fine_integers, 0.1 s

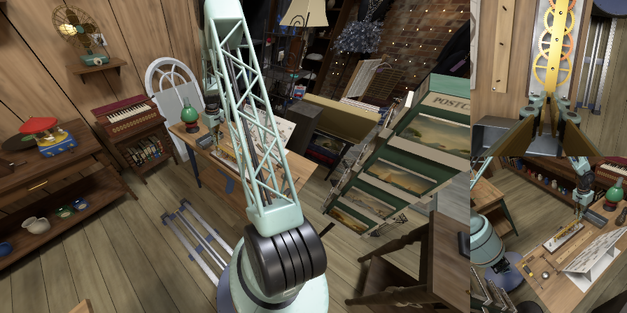R 717 -402 886, 0 0 -100, 0 100 0, 7. Base. Camera 34 150 1598, 48 -53 -70, -74 -67 0
71697,-40179,88586,-75,-31402,50,705,0,0,0

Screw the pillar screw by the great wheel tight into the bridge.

71630,-40106,88187,-2129,-31328,48,0,1,-1,-3
